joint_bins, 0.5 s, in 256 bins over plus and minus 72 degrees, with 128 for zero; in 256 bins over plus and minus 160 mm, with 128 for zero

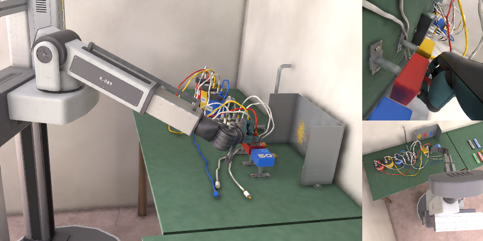R joints 6 68 147 -93 66 -10, 753 126 901, 88 41 -25, -42 91 1, 0, tips 15 41 102, 19 61 103, 7 33 70, -8 29 64, -17 31 57. Torso joints 698. Base. Camera 631 -1286 1518, -11 92 -38, 99 14 5

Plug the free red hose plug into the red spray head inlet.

128 130 122 127 128 130 0 122 108 144 122 152 147 128 128 128 128 127 129 126 128 127 128 128 128 128
